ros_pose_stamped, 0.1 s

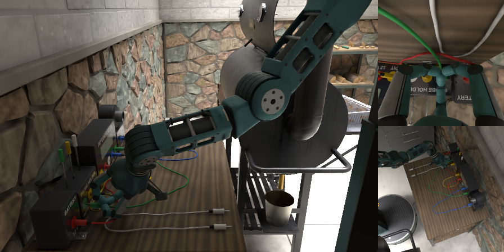R 655 15 911, 66 -10 -75, 48 82 31, 0, tips 0 -10 138, 9 5 138, -3 2 134. Base. Camera 492 626 1354, -8 -93 -37, -100 9 -2
pose: {position: {x: 0.6553, y: 0.0148, z: 0.9114}, orientation: {x: 0.294, y: 0.887, z: 0.058, w: 0.352}}
gripper: {position: 0.0000}
thumb: {thumb_x: 0.0000, thumb_y: -0.0101, thumb_z: 0.1377}
index: {index_x: 0.0093, index_y: 0.0054, index_z: 0.1380}
middle: {middle_x: -0.0032, middle_y: 0.0018, middle_z: 0.1341}
base: {forward: 0.0000, left: 0.0000, turn_left: 0.000}

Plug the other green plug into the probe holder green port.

pose: {position: {x: 0.6586, y: 0.0143, z: 0.9117}, orientation: {x: 0.294, y: 0.886, z: 0.059, w: 0.353}}
gripper: {position: 0.0253}
thumb: {thumb_x: 0.0000, thumb_y: 0.0152, thumb_z: 0.1127}
index: {index_x: -0.0208, index_y: -0.0117, index_z: 0.1016}
middle: {middle_x: 0.0210, middle_y: -0.0122, middle_z: 0.1040}
base: {forward: -0.0002, left: 0.0000, turn_left: 0.000}
